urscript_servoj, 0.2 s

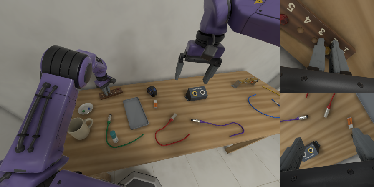R joints 144 24 62 83 97 119 -172, 477 -106 314, 0 0 -100, 0 100 0, 94. L joints 128 -3 -22 77 42 -65 59, 582 358 31, 0 0 -100, -92 39 0, 14. Torso joints 635. Base. Camera 129 17 552, 68 15 -72, 21 -98 0
servoj([2.5111, 0.4220, 1.0811, 1.4410, 1.6936, 2.0708, -2.9948]) # right
rq_move(0) # right
servoj([2.2331, -0.0543, -0.3903, 1.3521, 0.7247, -1.1396, 1.0270]) # left
rq_move(216) # left
set_torso([0.635])
set_base([0.000, 0.000, 0.0000])

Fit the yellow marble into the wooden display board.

servoj([2.5105, 0.4212, 1.0808, 1.4398, 1.6936, 2.0710, -2.9953]) # right
servoj([2.2272, -0.0528, -0.3894, 1.3496, 0.7241, -1.1339, 1.0250]) # left
rq_move(229) # left
set_base([0.000, 0.000, 0.0003])
